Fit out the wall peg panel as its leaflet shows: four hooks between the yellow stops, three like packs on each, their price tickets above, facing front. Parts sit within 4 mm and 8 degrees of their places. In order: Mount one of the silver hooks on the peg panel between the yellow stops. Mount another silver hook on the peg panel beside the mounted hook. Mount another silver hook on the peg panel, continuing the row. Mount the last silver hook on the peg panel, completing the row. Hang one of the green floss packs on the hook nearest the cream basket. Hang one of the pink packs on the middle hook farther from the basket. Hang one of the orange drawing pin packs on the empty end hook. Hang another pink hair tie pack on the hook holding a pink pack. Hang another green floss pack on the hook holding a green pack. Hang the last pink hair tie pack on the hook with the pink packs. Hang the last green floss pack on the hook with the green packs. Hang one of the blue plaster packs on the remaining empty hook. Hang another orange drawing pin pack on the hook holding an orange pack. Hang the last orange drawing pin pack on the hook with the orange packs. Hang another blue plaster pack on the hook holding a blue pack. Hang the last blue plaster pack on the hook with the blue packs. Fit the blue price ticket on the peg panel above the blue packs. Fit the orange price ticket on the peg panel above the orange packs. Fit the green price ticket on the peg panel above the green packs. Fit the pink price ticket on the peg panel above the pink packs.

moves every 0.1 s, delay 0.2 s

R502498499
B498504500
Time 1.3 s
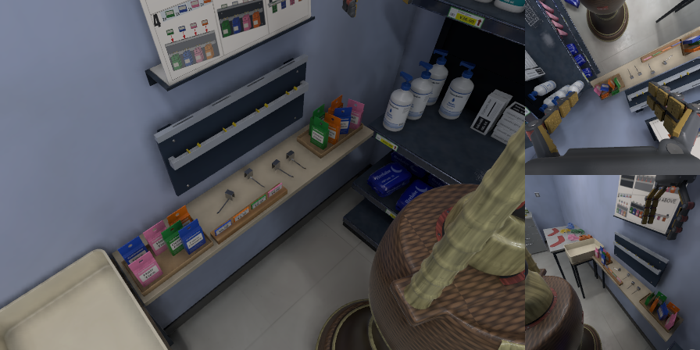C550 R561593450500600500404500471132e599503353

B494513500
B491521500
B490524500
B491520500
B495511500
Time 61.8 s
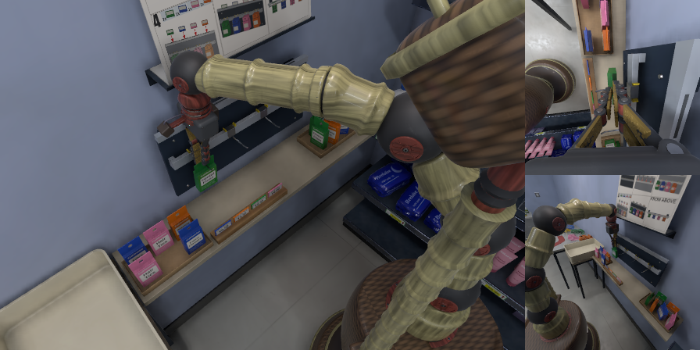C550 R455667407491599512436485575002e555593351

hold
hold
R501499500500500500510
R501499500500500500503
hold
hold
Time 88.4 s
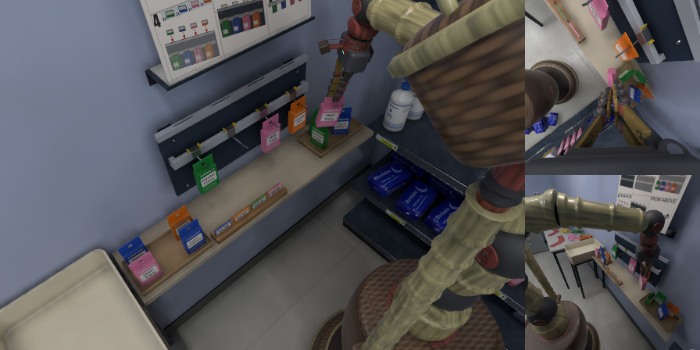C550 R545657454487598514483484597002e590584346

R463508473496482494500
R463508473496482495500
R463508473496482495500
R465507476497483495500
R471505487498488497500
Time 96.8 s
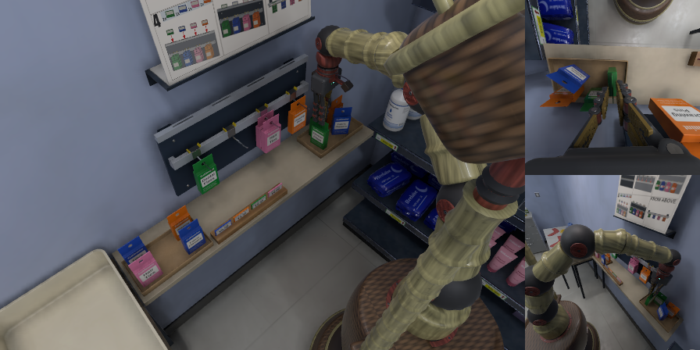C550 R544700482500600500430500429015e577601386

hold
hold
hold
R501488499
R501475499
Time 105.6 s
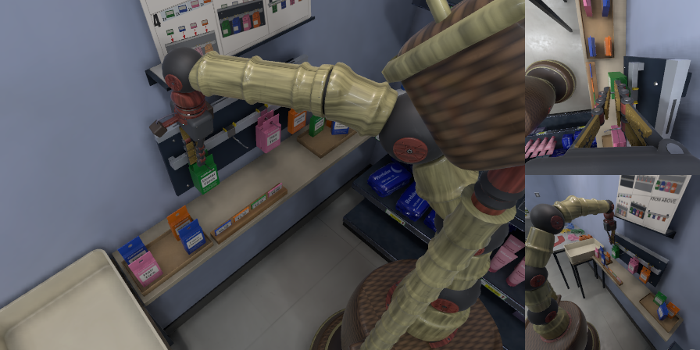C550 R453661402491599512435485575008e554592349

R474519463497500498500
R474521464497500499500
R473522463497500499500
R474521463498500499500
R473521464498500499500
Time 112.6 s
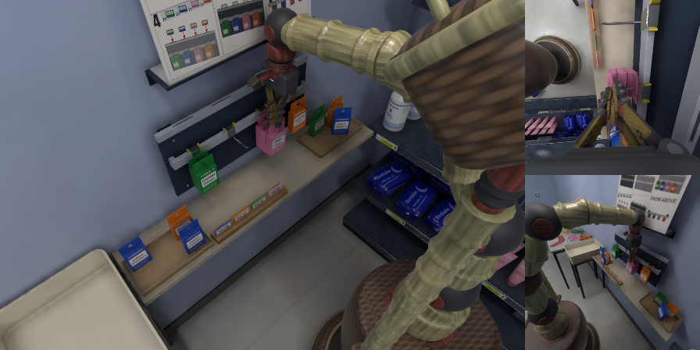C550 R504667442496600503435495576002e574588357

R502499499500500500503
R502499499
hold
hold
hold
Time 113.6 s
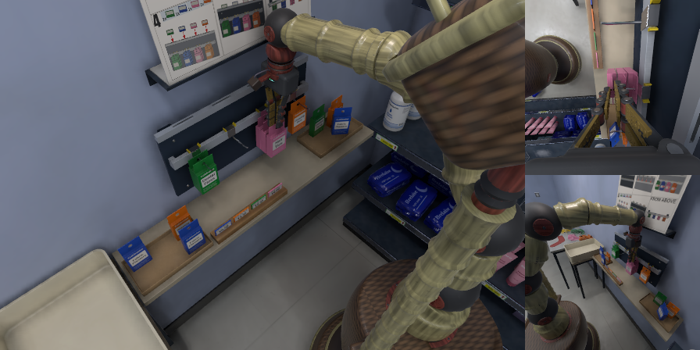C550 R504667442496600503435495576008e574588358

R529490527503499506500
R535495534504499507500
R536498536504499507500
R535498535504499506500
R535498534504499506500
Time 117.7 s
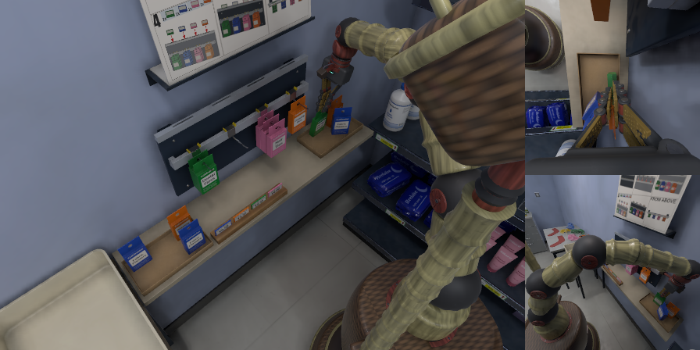C550 R547701496482598499432488572002e581606396

R501478477
R501484468500500499500
R502489463499500499500
R502493460
R500492460498501499500
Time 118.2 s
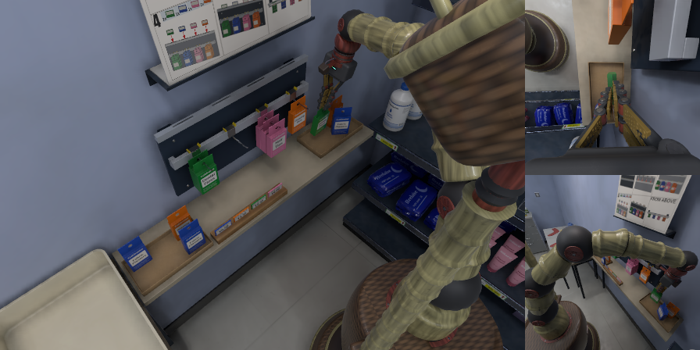C550 R546690485482598500432488572002e583600386

R496491457
R492491454
R487490453498500499500
R481488454
R473488457498500499500
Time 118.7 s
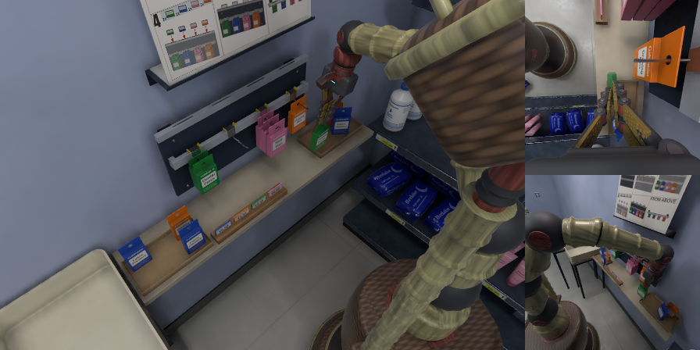C550 R542687462483599499432490573002e584591368

R468488460498500499500
R466488462498501499500
R465487463498501500500
R465486463498500500500
R465486463498500500500
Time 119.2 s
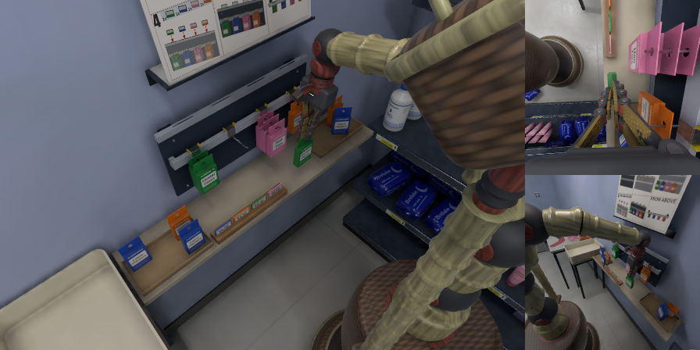C550 R524681441486599497433493574002e583587354

R464487464498501500500
R464487464
R464487463498500500500
R464487463498500500500
R463487464498501500500
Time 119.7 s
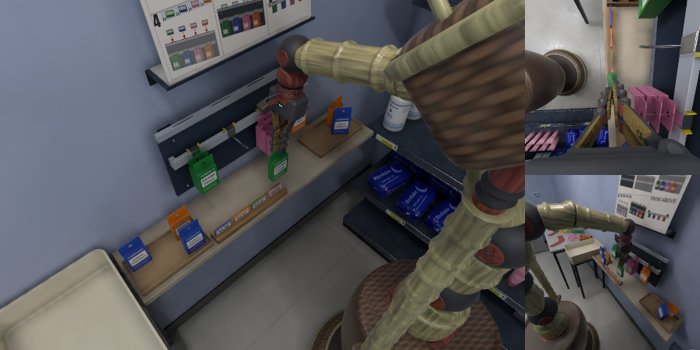C550 R503675423488599495433496575002e580586349

R462487465498501500500
R461487466498500500500
R460488467498500499500
R461488469
R463489473
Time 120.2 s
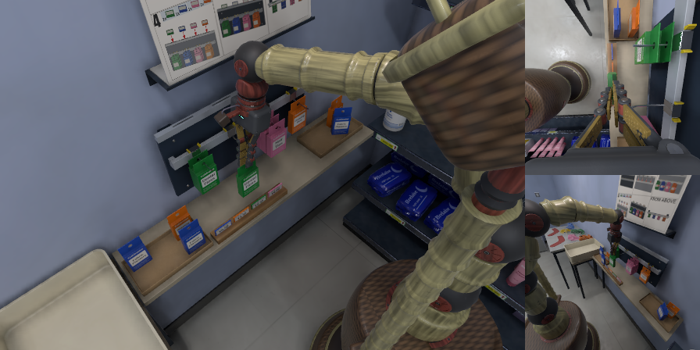C550 R481669405490599492434499575002e573586348

R470491485499501501500
R479494497
R490497502
hold
R501497499
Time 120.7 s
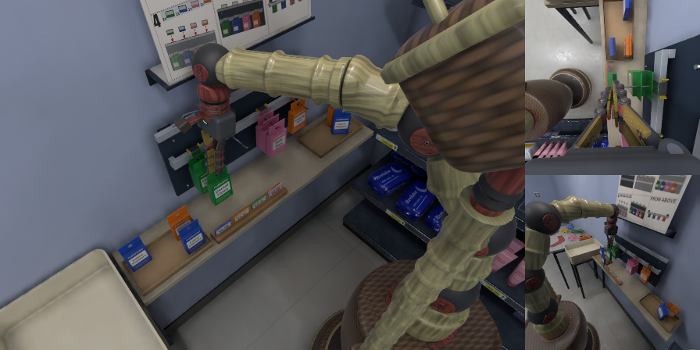C550 R465666398491599491435501576002e562589350

R501497498500500500500
R501498499
hold
hold
hold
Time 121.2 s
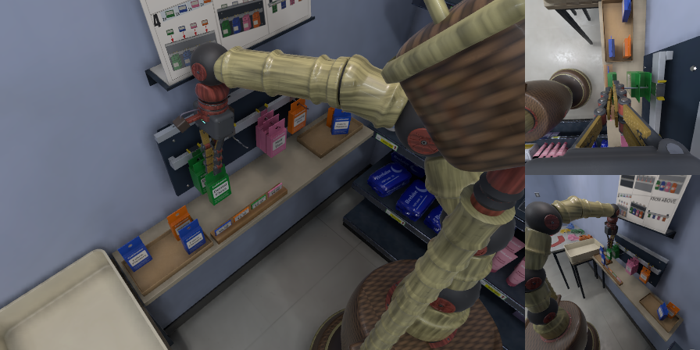C550 R464665398490599491435501576002e561589350

R496499505502500502500
R491501510504499504500
R490502511504499504500
R492502509504500504500
R496501505
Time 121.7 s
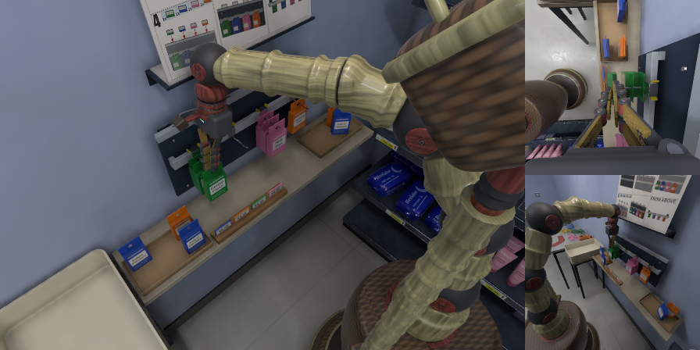C550 R461666401488599494434496575002e561590351

hold
hold
hold
R501499500500500500510
R501499500500500500503
hold
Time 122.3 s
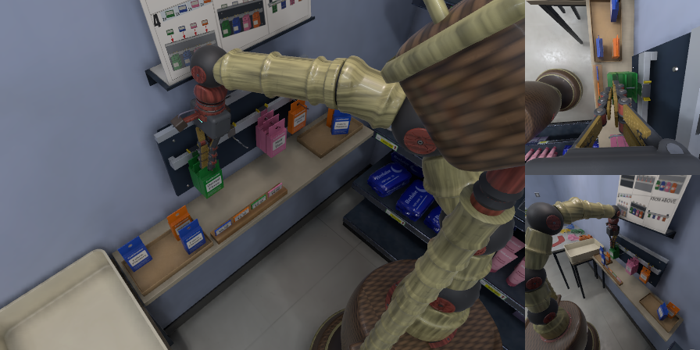C550 R459667403485599497434492575002e560590351

hold
hold
hold
hold
hold
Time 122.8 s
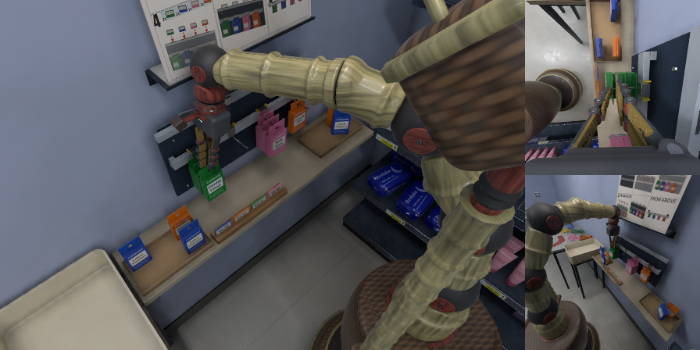C550 R459667403485599497434492575013e560590351

R502490499
R501482495500500500507
R493482482500500499500
R482490467501500498500
R475497459501500497500
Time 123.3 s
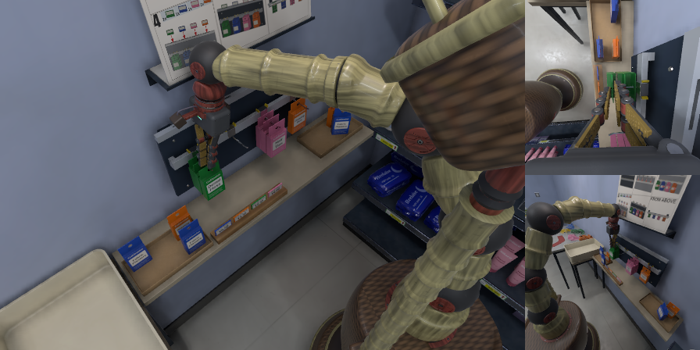C550 R459664403485599497434492575008e561590351

R472499457501500497500
R471503460501500497500
R469506463500500497500
R468512469500500497500
R468516474500500498500
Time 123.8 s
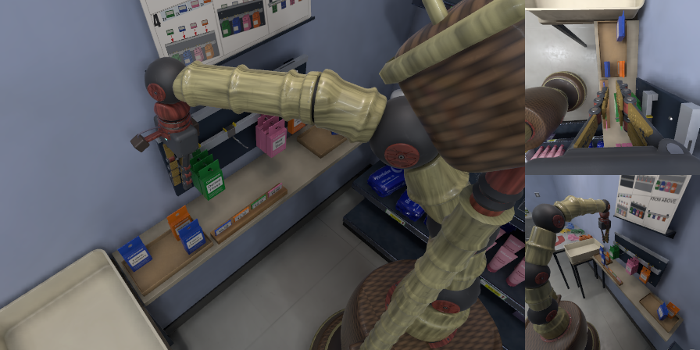C550 R444662384491600499434495575015e550593347

R469518480500500499500
R471518485500500499500
R473519489500500499500
R473519490500500499500
R475518490
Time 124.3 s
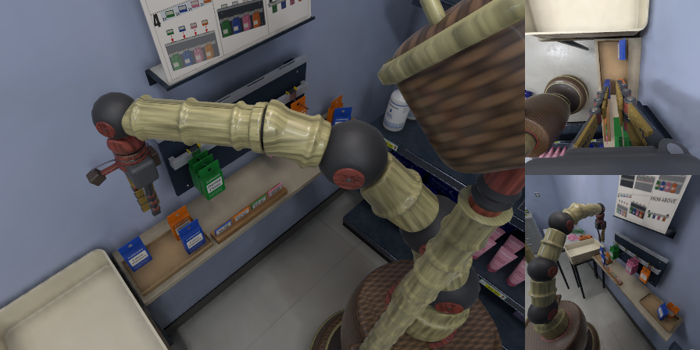C550 R425672372496600499434498575015e531604346

R476518490500500500500
R478516491501500500500
R479516492501500499500
R482519493
R485522494
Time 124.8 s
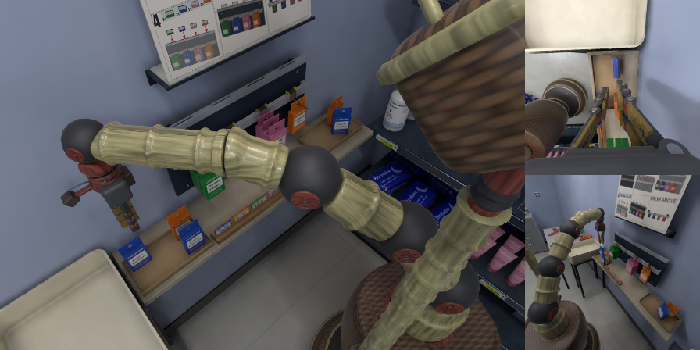C550 R411682368499600500434499575015e515617346

R492521496500500500500
R497517497
R501509499
R502501499
hold
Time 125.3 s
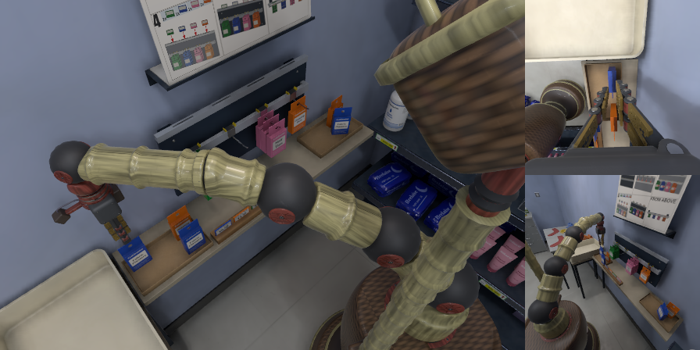C550 R403694366501600500434500575015e507626346

hold
R502505500
R502511500500500500485
R502512500500501500500
R502509500
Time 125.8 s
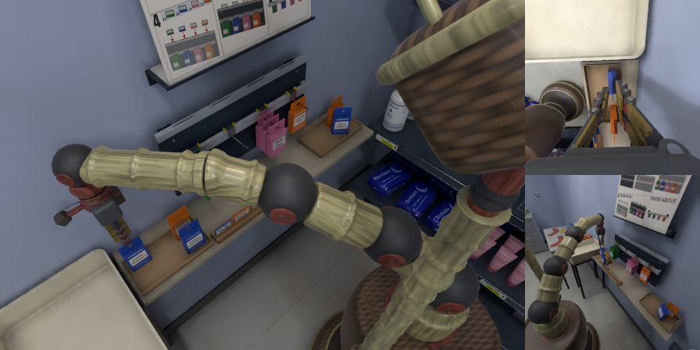C550 R403696366500600500434500575015e507626346

R502505500
R502500499500500501500
R502498499
hold
hold
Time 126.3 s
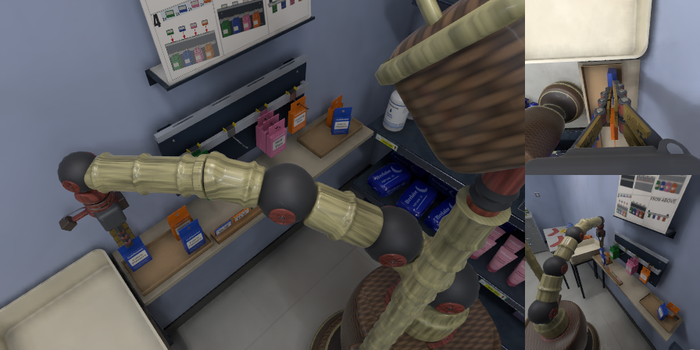C550 R403701366500600500435500576002e508627346

hold
R501488499
R503478499
R509468499
R517464498
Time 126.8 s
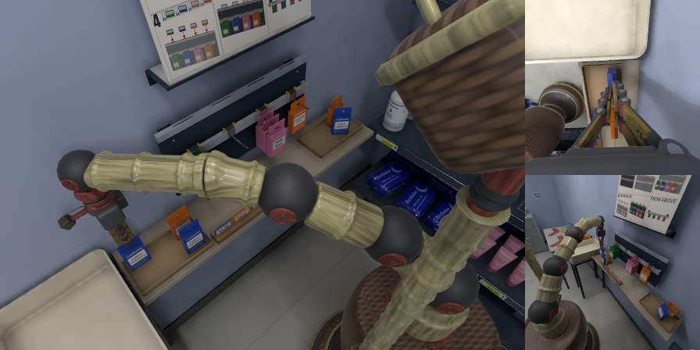C550 R403698366500600500435500576002e508626346

R524461498
R528462497
R531461497
R532460497
R534460499
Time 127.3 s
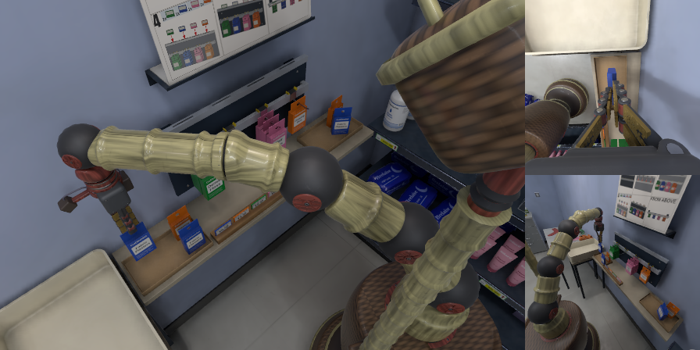C550 R413679365499600500435499576002e517615344

R536463502
R538468508
R539474514
R539483523
R539491530
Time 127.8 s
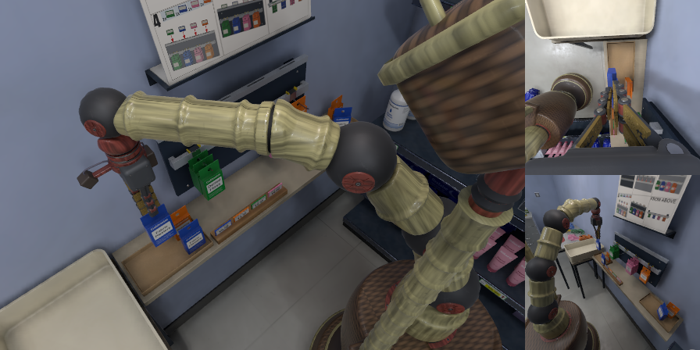C550 R430662365499600500435499576002e535600342

R539498535
R538502537
R537505538501499499500
R536505538
R537505538
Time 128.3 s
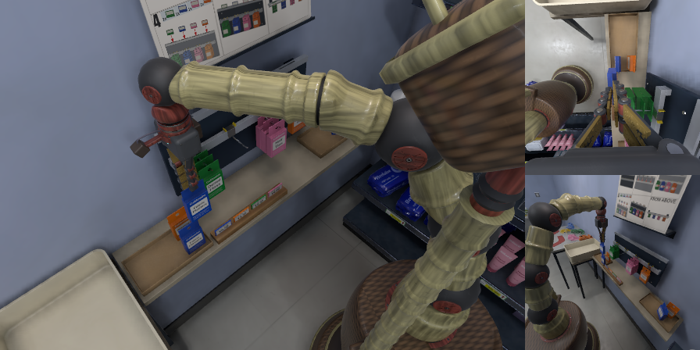C550 R454659382499600499435500576002e552591345

R537505539
R537504539
R537505538
R536505537
R532504535
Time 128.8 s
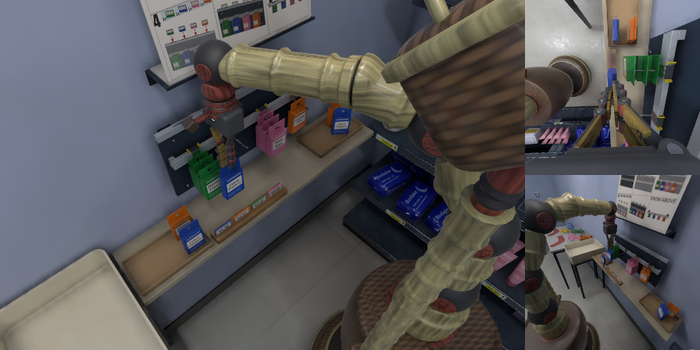C550 R475663402499600500434500575002e565588348

R519502529
R506501521
R500500511
R500498503
hold
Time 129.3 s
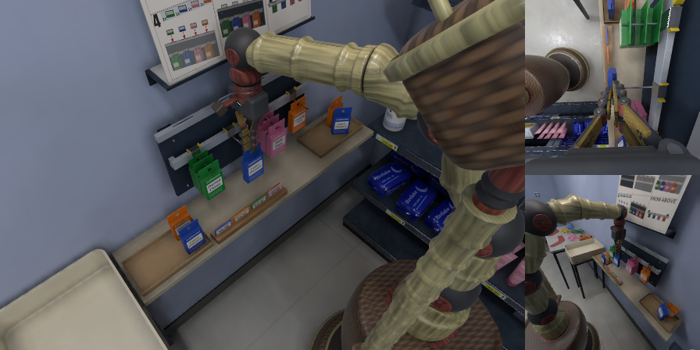C550 R486665417500600500434500575002e569587351

hold
R495499504
R489500509501501501500
R487501512503501502500
R489501512505500505500
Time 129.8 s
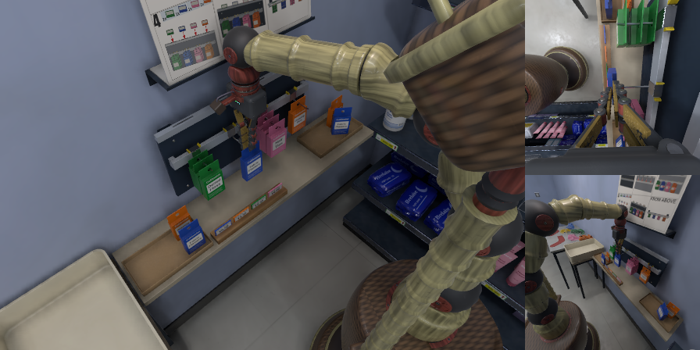C550 R484665418500600500434500575002e568588352

R489500512506500506500
R489498512507500507500
R490499510506500506500
R494500507504500505500
R498499504
